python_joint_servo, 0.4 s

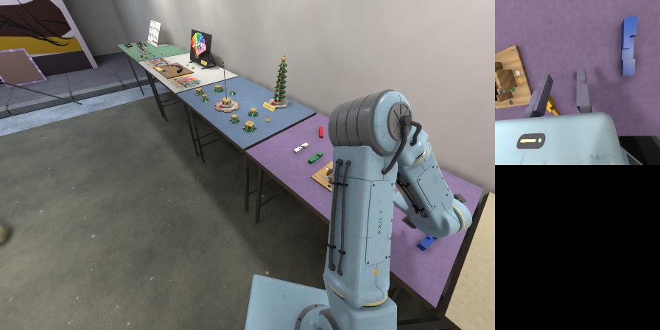R joints -19 39 -74 139 105 48 71, 421 -268 90, 53 -38 -76, -69 -71 -13, 40. Torso joints 408. Camera 19 201 618, 69 14 -71, 20 -98 0
arm.servo_j([-0.339, 0.677, -1.286, 2.419, 1.832, 0.846, 1.232])
arm.gripper.move(0.040)
torso.move(0.408)

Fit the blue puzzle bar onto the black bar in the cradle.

arm.servo_j([-0.121, 0.819, -1.273, 2.484, 1.946, 1.022, 0.926])
